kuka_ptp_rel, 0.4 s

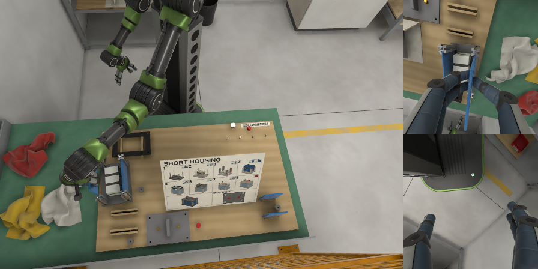R joints 1 -28 84 0 -95 -1, 128 -222 685, 0 0 -100, 100 0 0, 126, tips 0 -75 146, 12 74 147, -12 74 147. L joints 12 42 68 27 -87 135, 717 310 1078, -9 4 -99, 78 -62 -10, 0, tips 0 9 144, 12 -7 146, -12 -7 146. Torso joints 740. Base. Camera 667 739 2075, -35 -22 -91, -64 77 7

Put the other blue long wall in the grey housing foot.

L: PTP_REL {A1 0.02, A2 -0.29, A3 -0.40, A4 0.02, A5 0.61, A6 -0.33}
